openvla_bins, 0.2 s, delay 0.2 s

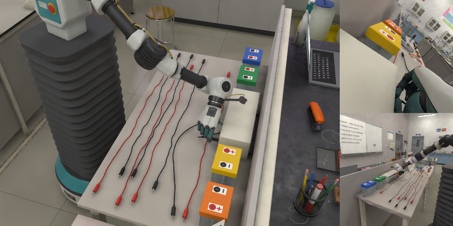R 160 110 1331, -9 88 47, -39 41 -83, 0, tips 15 39 105, 19 55 109, 6 46 62, -10 43 56, -22 42 51. Base. Camera 1019, 0 -74 -67

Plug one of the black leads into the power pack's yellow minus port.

126 128 128 128 128 128 1 128 128 128 128 128 128 128 128 128 128 128 128 128 128 128 128 128 128
